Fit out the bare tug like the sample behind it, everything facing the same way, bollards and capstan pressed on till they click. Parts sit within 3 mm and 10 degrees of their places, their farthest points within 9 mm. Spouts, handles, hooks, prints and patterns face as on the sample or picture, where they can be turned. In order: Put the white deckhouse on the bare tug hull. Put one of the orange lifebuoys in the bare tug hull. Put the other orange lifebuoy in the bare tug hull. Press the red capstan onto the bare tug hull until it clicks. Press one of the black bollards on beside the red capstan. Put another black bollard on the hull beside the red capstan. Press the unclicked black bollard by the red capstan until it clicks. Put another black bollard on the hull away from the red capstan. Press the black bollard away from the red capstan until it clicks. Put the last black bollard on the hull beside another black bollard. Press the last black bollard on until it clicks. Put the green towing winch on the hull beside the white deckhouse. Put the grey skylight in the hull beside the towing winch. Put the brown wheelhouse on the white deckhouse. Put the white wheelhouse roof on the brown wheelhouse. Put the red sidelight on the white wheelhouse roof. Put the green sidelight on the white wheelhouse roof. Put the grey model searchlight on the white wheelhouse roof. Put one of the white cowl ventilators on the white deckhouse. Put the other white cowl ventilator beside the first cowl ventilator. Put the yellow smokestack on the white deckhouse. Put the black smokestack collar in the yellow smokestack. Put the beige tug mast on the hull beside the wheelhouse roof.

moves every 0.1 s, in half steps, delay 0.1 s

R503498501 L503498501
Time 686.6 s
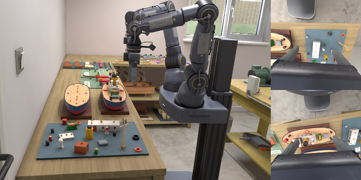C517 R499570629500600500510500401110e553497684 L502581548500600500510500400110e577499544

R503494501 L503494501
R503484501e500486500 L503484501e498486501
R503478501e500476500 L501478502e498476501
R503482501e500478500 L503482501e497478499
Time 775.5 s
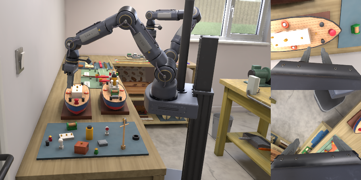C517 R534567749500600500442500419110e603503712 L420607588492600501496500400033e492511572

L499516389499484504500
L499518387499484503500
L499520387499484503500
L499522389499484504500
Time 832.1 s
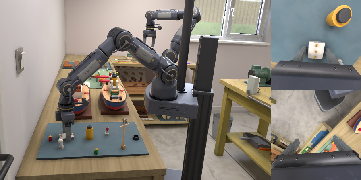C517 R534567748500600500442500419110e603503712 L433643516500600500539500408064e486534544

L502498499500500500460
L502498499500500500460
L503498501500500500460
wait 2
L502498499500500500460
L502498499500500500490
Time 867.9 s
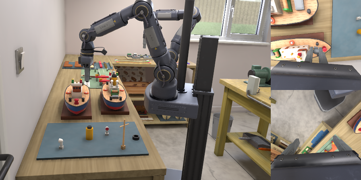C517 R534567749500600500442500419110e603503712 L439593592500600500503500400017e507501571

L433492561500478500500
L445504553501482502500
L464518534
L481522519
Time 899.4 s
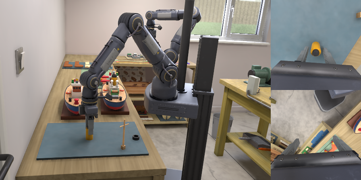C517 R534567748500600500442500419110e603503712 L458635516500600500535500406048e498517549

L501504502500500500500
hold
hold
L502500499500500500460
L502500499500500500460
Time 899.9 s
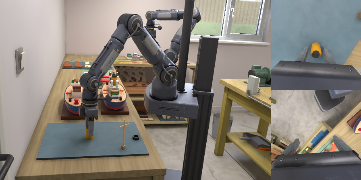C517 R534567748500600500442500419110e603503712 L458636517500600500535500406048e497518549

L502498499500500500460
L501498502500500500460
L501498502500500500469
hold
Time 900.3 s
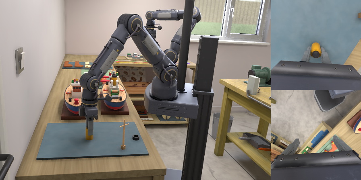C517 R534567748500600500442500419110e603503712 L458636517500600500535500406030e496518549

L502498499
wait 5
L501480504
L499460511
L491438532
L485428553500502500500
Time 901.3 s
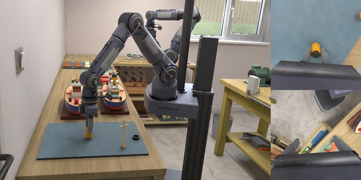C517 R534567748500600500442500419110e603503712 L457631518500600500535500406030e500514552

L477428574500504500500
L474432584500504500500
L472438590500504500500
L472440590500504500500
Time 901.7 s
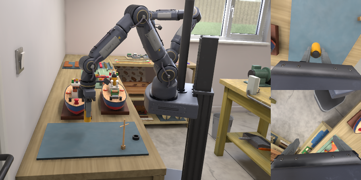C517 R534567748500600500442500419110e603503712 L452617533500600500533500406030e506505560

L472442592500506500500
L470442593502506499500
L470444593502506499500
L469444595500506500500
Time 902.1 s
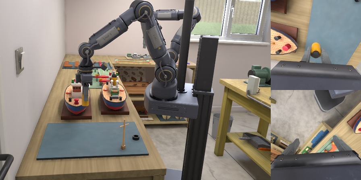C517 R534567748500600500442500419110e603503712 L446605552500600500530500404030e509501567

L471444595500506500500
L470446593500506500500
L470448593502506499500
L469450595502506499500
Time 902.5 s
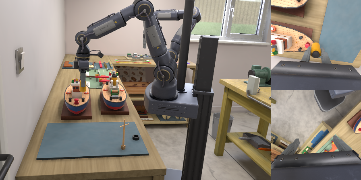C517 R534567748500600500442500419110e603503712 L440594572500600499525499403030e509500572

L469450595500506500500
L469454595500506500500
L468458600501506502500
L468466600501506502500
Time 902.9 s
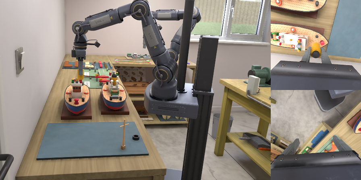C517 R534567749500600500442500419110e603503712 L434585589500600500522500402030e507500578

L469480602500506500500
L468500600500506500500
L473538582
L481568560e464526545
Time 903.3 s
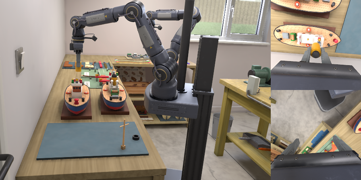C517 R534567749500600500442500419110e603503712 L427582613500600499517499401030e498505591

L491584530e470524530
L499580509e476520516
L502566499e481516506
L503544497e487512504
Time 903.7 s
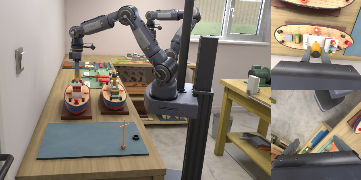C517 R534567749500600500442500419110e603503712 L425598619500600499517499401030e492509595

L503522497e494506502
L501506497e498502501
Le498500501
hold
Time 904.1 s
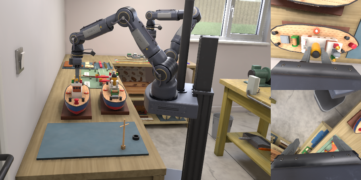C517 R534567749500600500442500419110e603503712 L425603619500600500517500401030e491510596

hold
hold
L501498497
L503498495
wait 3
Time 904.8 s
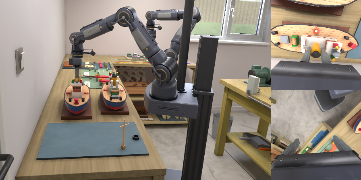C517 R534567749500600500442500419110e603503712 L425603619500600500517500401030e492510595

L502506499
L502512499502502499500
L502516499
L501516497
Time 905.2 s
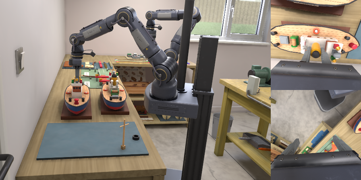C517 R534567749500600500442500419110e603503712 L425604619500600500516500401030e491510595

L501514497
L501512497
L502510499
L502510499
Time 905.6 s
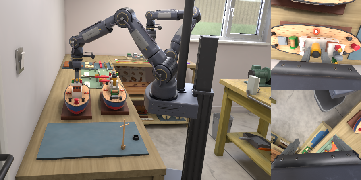C517 R534567749500600500442500419110e603503712 L425607619500600500516500401030e490512595

L501508497
L501506497
L501508497
hold
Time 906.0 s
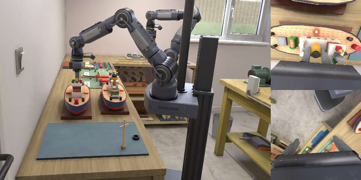C517 R534567749500600500442500419110e603503712 L425608619500600500516500401030e489512596

hold
L501504497
L501500497500500500513
hold
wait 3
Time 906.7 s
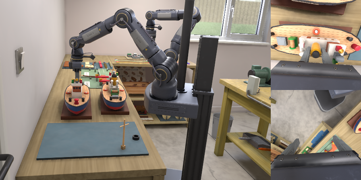C517 R534567749500600500442500419110e603503712 L425609619500600500516500401043e489512596

hold
L502494499
L502482499
L501466497
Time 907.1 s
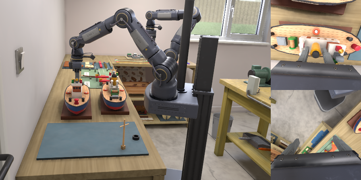C517 R534567749500600500442500419110e603503712 L425608619500600500516500401043e489512596

L501442497
L506428494
L525424473500498500500
L549438447500494500505
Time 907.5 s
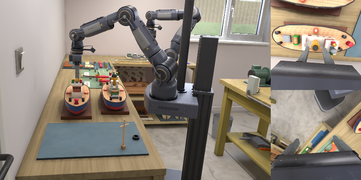C517 R534567749500600500442500419110e603503712 L425596618500600500516500401043e493509594

L567464425500492500500
L575490418500492500500
L576510416500490500500
L576520416500488500500
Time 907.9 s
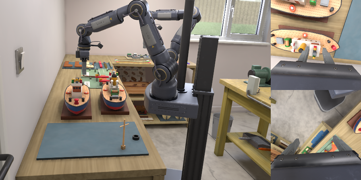C517 R534567749500600500442500419110e603503712 L440591601500600500523500403043e509499581

L575526416499488498500
L576530416499488498500
L575534418500488500500
L575538418500488500500
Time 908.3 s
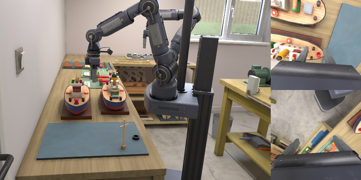C517 R534567749500600500442500419110e603503712 L453596586500600500530500405048e517496573

L573538419500488500500
L572538421500486500500
L572540421499486498500
L572542421499486498500
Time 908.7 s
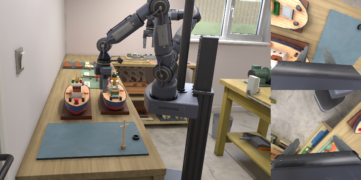C517 R534567748500600500442500419110e603503712 L470605567500600501540501408048e529495564

L571544419500488500500
L570542422498488501500
L570544422498488501500
L570544422500488500500
